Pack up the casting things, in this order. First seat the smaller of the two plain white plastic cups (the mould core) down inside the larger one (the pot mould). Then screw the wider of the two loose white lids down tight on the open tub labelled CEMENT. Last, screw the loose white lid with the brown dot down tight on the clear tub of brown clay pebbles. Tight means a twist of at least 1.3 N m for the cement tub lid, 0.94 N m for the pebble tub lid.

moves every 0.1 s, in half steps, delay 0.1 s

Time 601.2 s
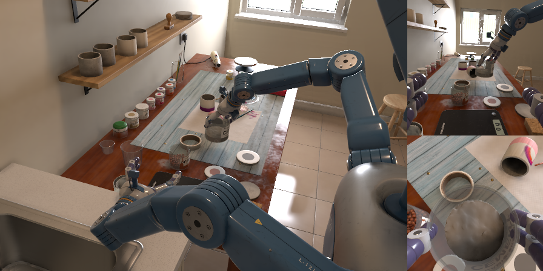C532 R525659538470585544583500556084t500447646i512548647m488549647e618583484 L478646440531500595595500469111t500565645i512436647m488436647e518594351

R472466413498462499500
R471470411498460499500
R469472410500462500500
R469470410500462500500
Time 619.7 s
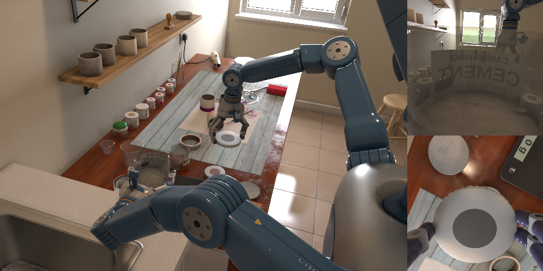C532 R531657507499600500403499475089t500446646i512551647m488552647e606569476 L478646440531500595595500469066t500549644i512467646m488466646e518594351

R441434434499504504500
R441434434
R441436434499502504500
R440436436499502504500
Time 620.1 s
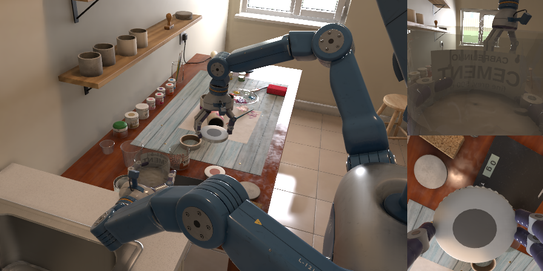C532 R518644494498600501403498477089t500446646i512551647m488552647e595557462 L478646440531500595595500469066t500549644i512467646m488465646e518594351

R440436436497502503500
R439434433497502503500
R439434433499502504500
R439436433499502504500
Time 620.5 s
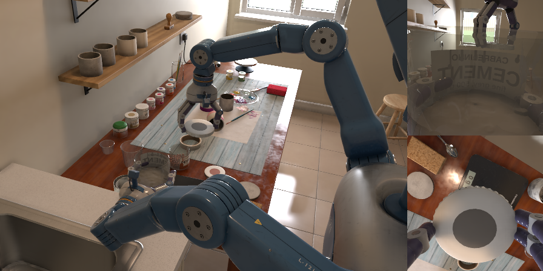C532 R505631481497600500402497478089t500446646i512551647m488552647e584551448 L478646440531500595595500469066t500549644i512467646m488465646e518594351

R443442428499502504500
R449454424499502504500
R454466415499502504500
R459478408497502503500
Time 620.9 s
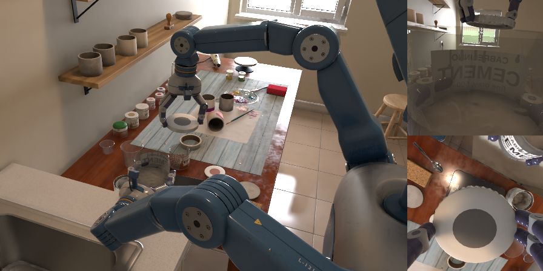C532 R492619467496600500402496480089t500446646i512551647m488552647e575550435 L478646440531500595595500469066t500549644i512467646m488466646e518594351

R464492402
R469502399499502502500
R475508406499502502500
R479512418
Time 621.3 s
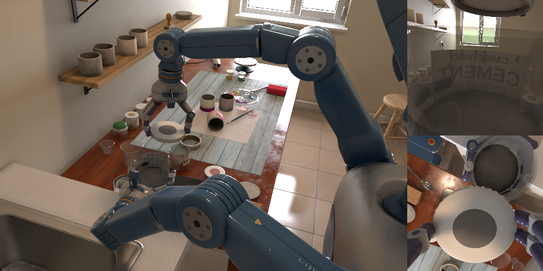C532 R484617447495600500402495482089t500446646i512551647m488552647e569550422 L478646440531500595595500469066t500549644i512467646m488465646e518594351

R486516439497500503500
R491518461
R498514476
R501510485
